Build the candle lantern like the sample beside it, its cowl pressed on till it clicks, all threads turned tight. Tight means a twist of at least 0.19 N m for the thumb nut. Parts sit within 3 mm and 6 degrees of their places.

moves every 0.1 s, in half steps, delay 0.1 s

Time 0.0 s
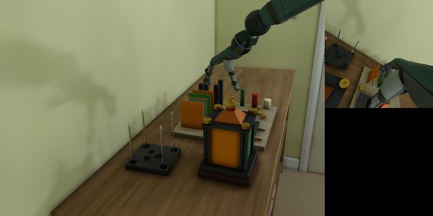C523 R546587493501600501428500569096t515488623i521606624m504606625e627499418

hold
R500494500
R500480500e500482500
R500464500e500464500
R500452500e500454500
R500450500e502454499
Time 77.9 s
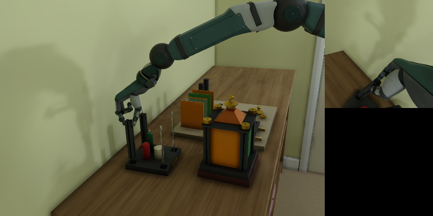C523 R468607466496599487405501531006t515532624i515562625m507545563e581528455

R501528502496506501500
R501518502
R501508502
hold
R501504502
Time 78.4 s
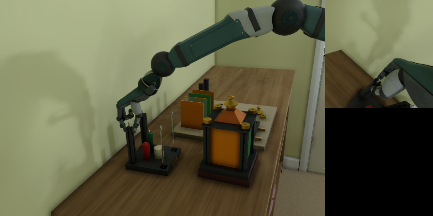C523 R468611466495599486406501534006t516532624i515562625m507545563e581530455

R501504502500500500500
hold
hold
R500500500
hold
hold
hold
R500500500
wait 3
Rt500507498i501493498
Rt500502500i500498500
Rt500499500i500501500
Rt500497500i500503500
Rt500495500i500505500
hold
Rt500496500m500499502
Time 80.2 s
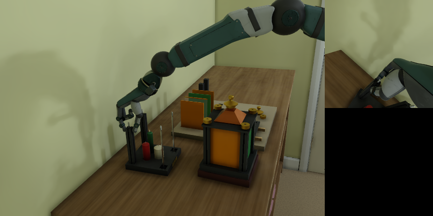C523 R468611466496599486406501534012t515528624i515566625m507545563e581529455

Rt500497500i500502500m500499506
Ri500502500
Rm499500506
R500498500t500499500m499500506
R501490502
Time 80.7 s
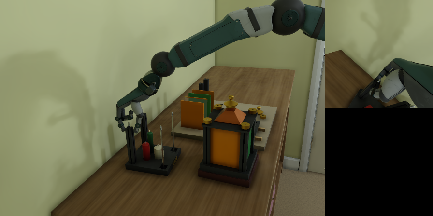C523 R468611466495599486406501534017t515525624i515569625m506544570e581529455

R501482502
R501474502m500500502
R501464502t500497500i500502500
R506448508
R515438523503500500500
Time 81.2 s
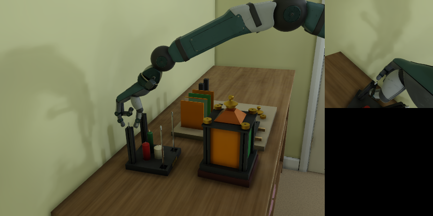C523 R468605467495599486406501534019t515523624i515571625m506543574e583525455

R536458553506500498500
R549484578509500496500
R559500591511500494500
R560502592511500494500
R562504594512500496500
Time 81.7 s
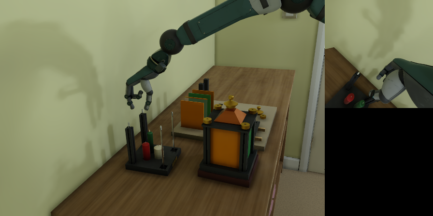C523 R479598484498600493406500534021t515522624i515572625m506544574e590513462

R560504595512500496500
R560504595511502494500
R562504594511502494500
R562502594512502496500
R563502595512502496500
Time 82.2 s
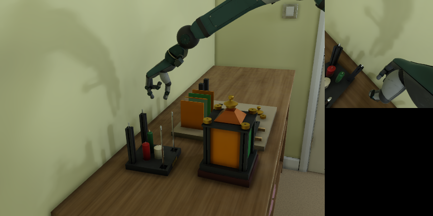C523 R495599508501600503406500535021t515522624i515572625m506544574e597507471

R561502597512502496500
R560504595511502494500
R562504594511502494500
R563504595512502496500
R563504595512504496500
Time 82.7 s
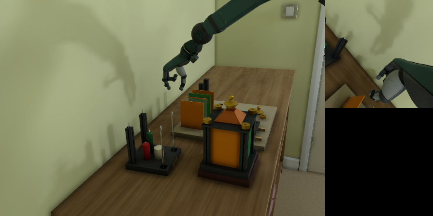C523 R510599533505599513407500536021t515522624i515572625m506544574e603505480

R562504594511504494500
R562502594511504494500
R563502595512504496500
R563504595512504496500
R562504594511504494500
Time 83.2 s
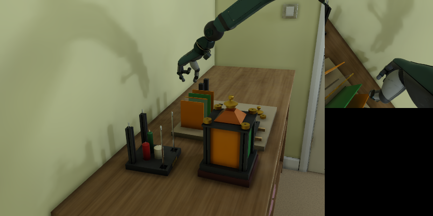C523 R526600558509597522408500539021t515522624i515572625m506544574e609506489

R563504595511504494500
R562504594511504494500
R560504592511504494500
R556508583509504496500
R540518560508502497500
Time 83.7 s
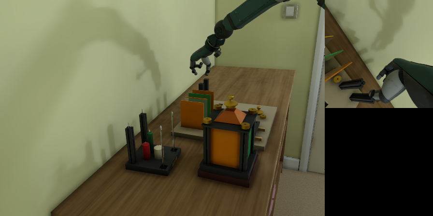C523 R542601583515594530409501542021t515522624i515572625m506544574e614512499

R523526533
R511518514503500500500
R504506505
hold
R500500500500500500500
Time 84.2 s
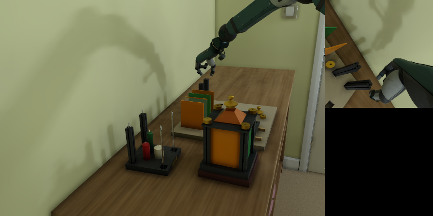C523 R546605589516593533410500543021t515522624i515572625m506544574e615514501

R500500500
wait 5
R499500498
hold
hold
R500502500
R502512499
R500526497
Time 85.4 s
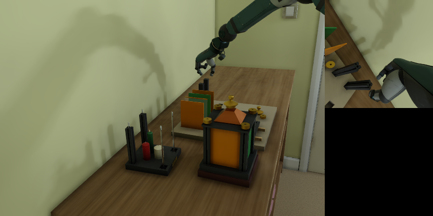C523 R546606589516593533410500543021t515522624i515572625m506544574e614515501

R499530498
R500528500
R500524500
R500520500
R500512500
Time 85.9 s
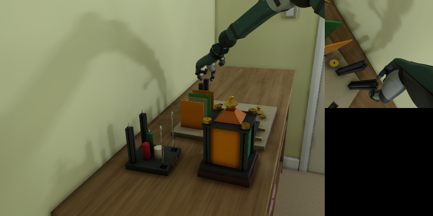C523 R546613589516593533410500543021t515522624i515572625m506544574e613518503

hold
hold
Rt500505500i500495500
Rt500511500i500489500
Ri500489500
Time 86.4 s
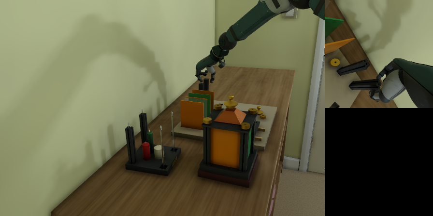C523 R546614589516593533410500543015t515526624i515568625m506544574e613518503

Rt500510500i500489500
Rt500502500i500497500
Ri501496498m500500499
Rt501507497i502491496m500500497
Rt501512496i502488496
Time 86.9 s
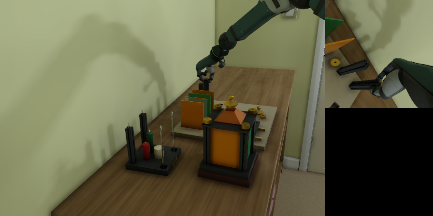C523 R546614589516593533410500543007t515530624i516561625m506544574e613518503

Ri501490497m500500497
Rt501512497i501489497m500500497
Rm500500497
Rm500500497
Rm500500497
R500496500
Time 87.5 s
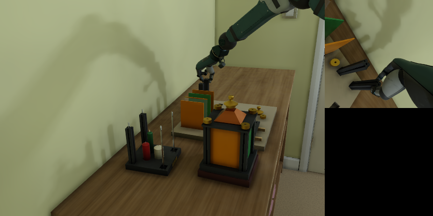C523 R546614589516593533410500543006t515531624i516561625m506544568e613518503

R500474500m500500497
R500446500
R499422498m500500497
R500412497
R499408496
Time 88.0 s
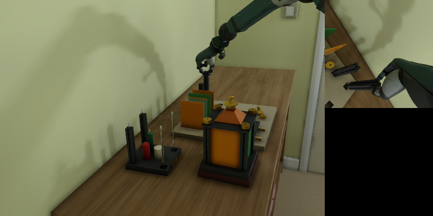C523 R546599589515593533410500543006t515531624i515561625m506544564e615511500

R497410490m500501498
R490414477500496500500
R484422462500494500500
R475434441500492500500
R469448423500488500500
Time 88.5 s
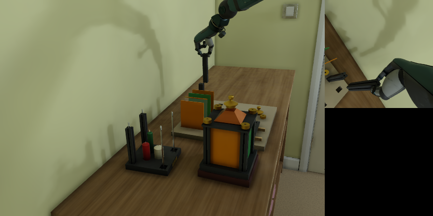C523 R543578581514593534408499539007t515531624i515561625m506545562e619500492

R464464409499486498500
R460480402499484498500
R458490399500484500500
R458492399500484500500
R460490398499484498500
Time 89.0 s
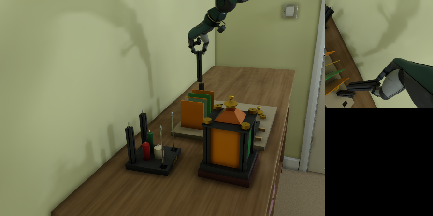C523 R533573556509593536403500526007t515531624i515561625m506545562e619491479

R458490399499482498500
R457492397500482500500
R457492397498482501500
R457492397498482501500
R460492398500482500500
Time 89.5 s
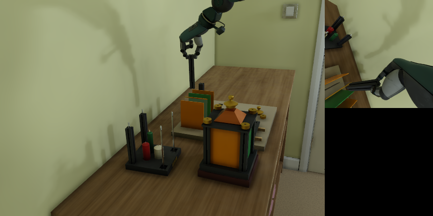C523 R522571530503593536400500510007t515531624i515561625m506545562e619487469

R458490396500482500500
R458490396499482498500
R457492397499482498500
R458492399500480500500
R459492400500482500500
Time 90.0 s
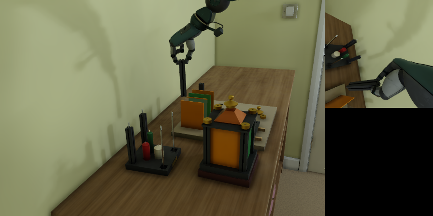C523 R511568504497593536400500492007t515531624i515561625m506545562e618485460

R463492405498482501500
R468494419498486501500
R472494433500488500500
R480500450500490500500
R486506463500494500500
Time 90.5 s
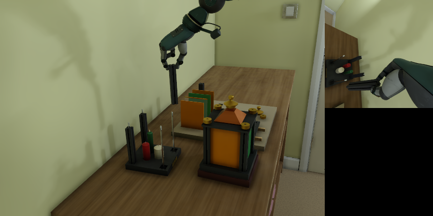C523 R504567485493593536402500480007t515531624i515561625m506545562e615485455

R492514476
R496518488500498500500
R498514494
R500506497
hold
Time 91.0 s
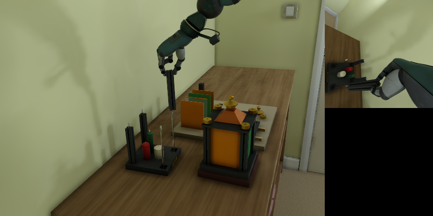C523 R502571481492593535403500478007t515531624i515561625m506545562e614486454

hold
hold
hold
hold
hold
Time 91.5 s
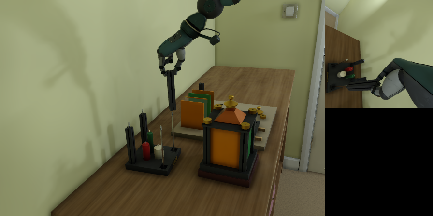C523 R503570481492593535402500478007t515531624i515561625m506545562e614486454

hold
R498502501498502501500
R500504503497504502500
R500508503498504504500
R500508500
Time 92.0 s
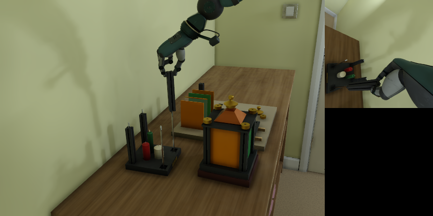C523 R502572481491594534402498480007t515531624i515561625m506545562e614486454

R500510500
R500510500
R500510500
R500508500
R500508500
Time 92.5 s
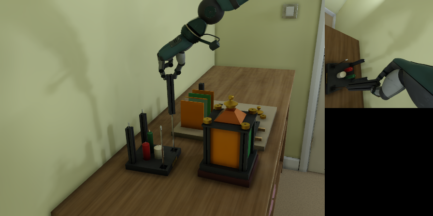C523 R502574481491593534402498480007t515531624i515561625m506545562e613487455

R500510500
hold
R500504500
hold
hold
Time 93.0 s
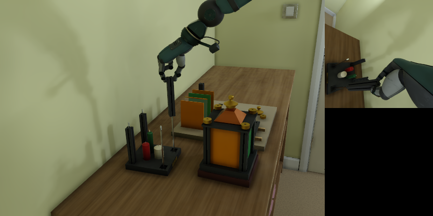C523 R502576482491594534402498480007t515531624i515561625m506545562e612487455

hold
R503520500497504500500
R503540500493508498500
R501552502486516498500
R498550504480522497500
R499548506478526497500
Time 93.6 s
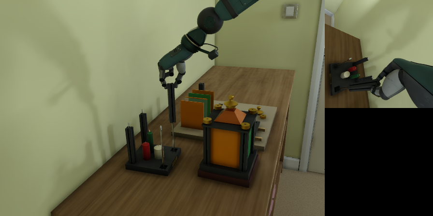C523 R503584481495596528401498488007t515531624i515561625m506545562e608491456

R499548506479526499500
R501548504480528500500
R500548503478528501500
R500546503478528501500
R501546504480528503500
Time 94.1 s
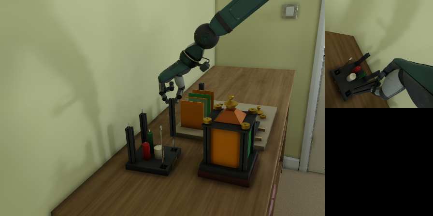C523 R503597482500600509401499514007t515531624i515561625m506545562e602496459

R501542504481526505500
R500540503482524503500
R501536502487518503500
R501532502494510502500
R503524500
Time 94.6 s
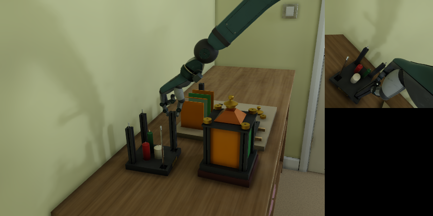C523 R502608482498600495406500534007t515531624i515561625m506545562e598501461

R500516500
R500508500500500500500
hold
hold
hold
hold
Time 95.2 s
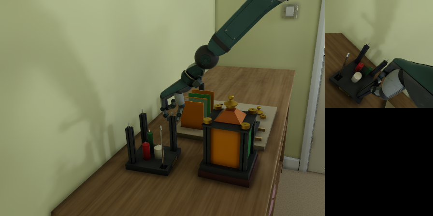C523 R503611482498600494406500534007t515531624i515561625m506545562e597502461

R502502499t501506498i501494498
Rt500499500i500499500
Rt500498500i500502500
Rt500496500i500504500
Rt500493500i500508500m500500502
Rt500494500i500509500m500497504
Rt500497500i499505500m500499506
Ri500501500m500500506
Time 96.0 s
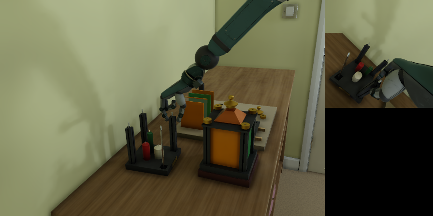C523 R503611482498600494406500534018t515524624i515570625m506543565e597502461

R498494501m500500506
R500484500m500500502
R500476500m500500502
R500472500m500500502
R502464509t501498501i500502500
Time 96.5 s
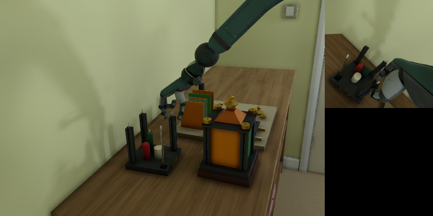C523 R503608482498600494406500534018t515524624i515570625m506544571e599500460

R510456523502502499500m500500502
R519462548505502496500t500498500m500500502
R531482577508502497500
R537498595510504497500
R541502600510504497500
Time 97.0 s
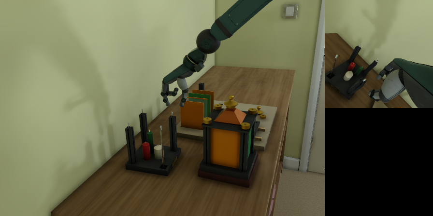C523 R507600494500600498407500536021t515522624i515572625m507543574e604497465

R542500601511504494500
R542502601511504494500
R540502602511504494500
R540502602512504496500
R542502601512504496500
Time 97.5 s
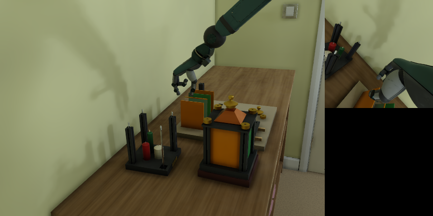C523 R518601521504600507408500539021t515522624i515572626m507543574e608498475

R543502603511504494500
R543502603511504494500
R542502601511504494500
R542502601511502494500
R543502603512502496500
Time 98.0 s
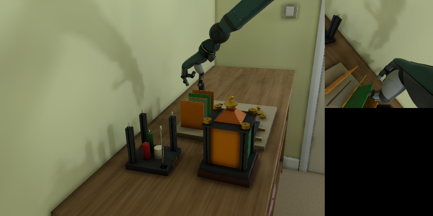C523 R528601547508598516409501542021t515522624i515572625m507543574e610502485

R542500601510504497500
R541502597509504496500
R533508580509502496500
R522522551
R511524524
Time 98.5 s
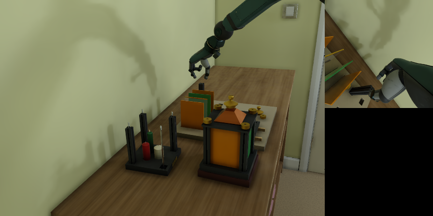C523 R538603571512596524410500544021t515522624i515572625m507543574e612508494

R506514511
hold
hold
hold
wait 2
R500500500500500500500
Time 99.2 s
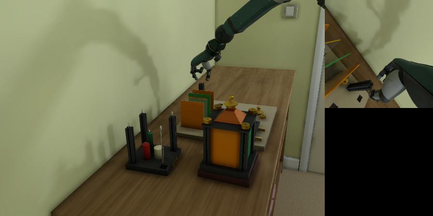C523 R539605573513596525410500544021t515522624i515572625m507543574e612509495

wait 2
R497512500
R497524500503498500500
R498528501
R500526500
R500522500
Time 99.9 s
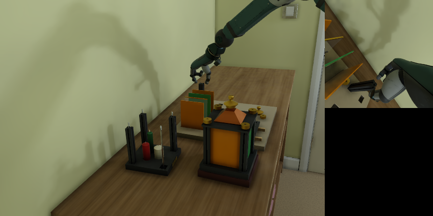C523 R538611573512596526410500544021t515522624i515572625m507543574e611512496

R500520500
R500512500
hold
hold
Rt500512500i500488500
hold
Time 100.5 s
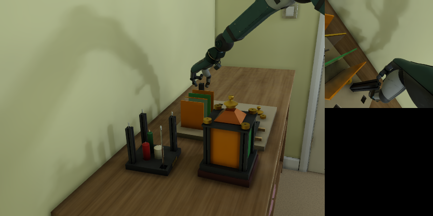C523 R538613573512596526410500544021t515522624i515572626m507543574e610513497

Rt500512500i500487500
Rt500503500
Ri501495498
Rt501507497i502491496m500500498
Rt502513495i502488495m500500497
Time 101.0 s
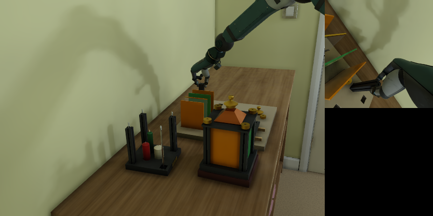C523 R538613573512596526410500544008t515529625i515561626m507543574e610513497

hold
Rt502514496i502488496m500500497
Rm500500497
Rm500500497
hold
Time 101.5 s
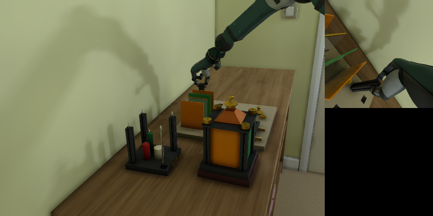C523 R538613573512596526410500544006t516531624i516560625m507544570e610513497

Rt501513496m500500497
R500484500
R500456500
R500430500m500500497
R499412498
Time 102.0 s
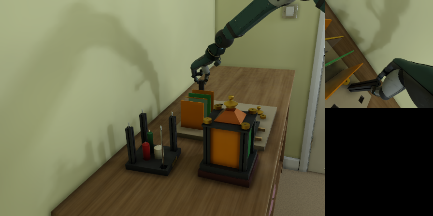C523 R538606573512596526410500543006t515531624i516560625m507544566e612509495

R498406494
R495406486500498500500m500501498
R491412472500496500500
R484418452499492498500
R473434432499490498500
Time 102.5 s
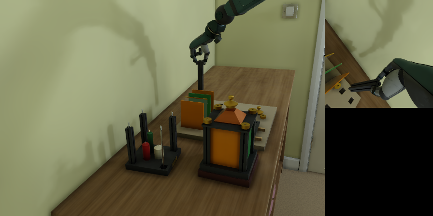C523 R536582567511596526409500541007t515531624i516560625m507545563e617498487

R464450414500486500500
R462468401500484500500
R460480395500482500500
R459488393500482500500
R456490393500482500500
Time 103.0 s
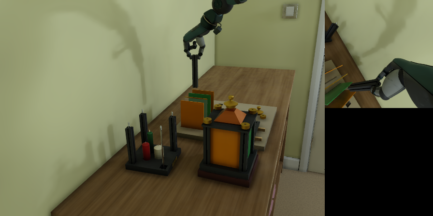C523 R527574543507596528404499527007t515531624i516560625m507545563e618490475

R458490392499482498500
R458488392499480498500
R458488392500480500500
R458490392500480500500
R458488392500480500500
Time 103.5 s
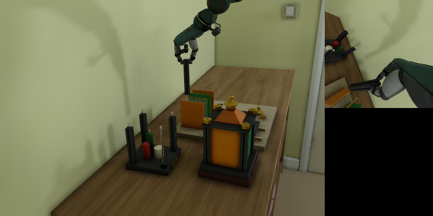C523 R516571515502596529400500509007t515531624i516560625m507545563e617486465

R458488392498480501500
R458488392498480501500
R458490392499480498500
R458488392499480498500
R458488389498480501500
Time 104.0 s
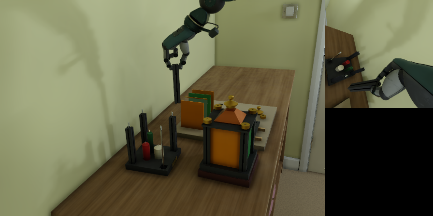C523 R505568488498596529400500491007t515531624i516560625m507545563e615486456

R459488390498480501500
R460490395500482500500
R463490405500484500500
R470492417500486500500
R477500437500490500500
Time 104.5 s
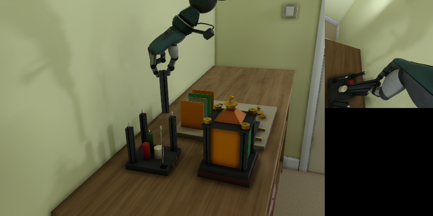C523 R495566462493596528403500475006t515531624i516560625m507545563e610488449

R484508457498492501500
R491518472
R496524485
R498520494
hold
